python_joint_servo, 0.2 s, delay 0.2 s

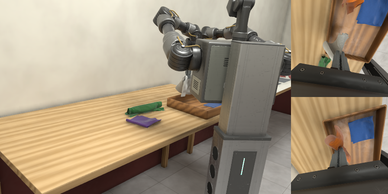R joints 112 -8 -128 50 -72 42 18, 644 -61 1007, 0 0 -100, -76 -65 0, 2. L joints 118 8 -115 97 -67 25 128, 518 79 1006, 0 0 -100, -76 -65 0, 3. Torso joints 701. Base. Camera -1130 576 1346, 95 -13 -28, -12 -99 7
right.servo_j([1.950, -0.145, -2.229, 0.871, -1.255, 0.739, 0.306])
right.gripper.move(0.002)
left.servo_j([2.067, 0.144, -2.002, 1.696, -1.162, 0.444, 2.238])
left.gripper.move(0.003)
torso.move(0.701)
base.move(0.000, 0.000, 0.000)

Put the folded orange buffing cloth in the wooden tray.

right.servo_j([1.891, -0.073, -2.151, 0.983, -1.210, 0.586, 0.377])
right.gripper.move(0.000)
left.servo_j([1.994, 0.135, -2.014, 1.715, -1.139, 0.354, 2.267])
left.gripper.move(0.000)
base.move(0.000, 0.000, -0.001)
